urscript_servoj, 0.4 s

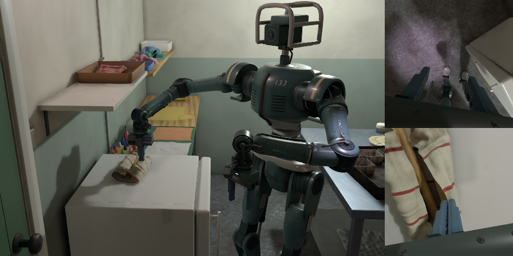R joints 59 68 -74 84 -100 75 -31, 452 -453 78, 0 0 -100, -72 70 0, 2. L joints 64 42 -66 96 72 -98 50, 483 215 156, 0 0 -100, 3 -100 0, 67. Torso joints 502. Base. Camera 1286 964 773, -59 -74 -32, -78 63 0
servoj([1.0311, 1.1906, -1.2982, 1.4594, -1.7400, 1.3174, -0.5358]) # right
rq_move(251) # right
servoj([1.1254, 0.7411, -1.1556, 1.6740, 1.2581, -1.7025, 0.8707]) # left
rq_move(100) # left
set_torso([0.502])
set_base([0.000, 0.000, 0.0000])

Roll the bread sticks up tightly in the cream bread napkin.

servoj([1.0089, 1.2338, -1.3033, 1.5809, -1.7539, 1.3077, -0.4525]) # right
rq_move(254) # right
set_base([0.000, 0.000, 0.0001])
